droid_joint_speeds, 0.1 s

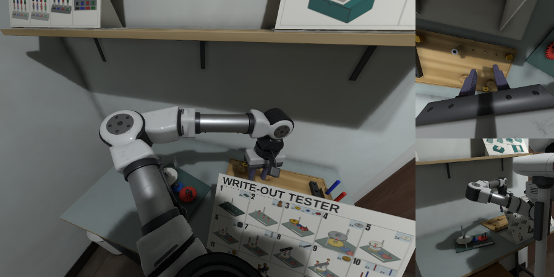R joints -51 109 79 126 68 88 86, 593 -105 1048, 0 0 -100, -29 96 0, 36. Torso joints 670. Base. Camera 255 15 1473, 77 14 -63, 17 -98 0

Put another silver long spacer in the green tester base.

[0.61, -0.24, 0.01, -0.05, 0.20, 0.15, -0.57, 0.67, 0.006, 0.000, 0.000, 0.00]
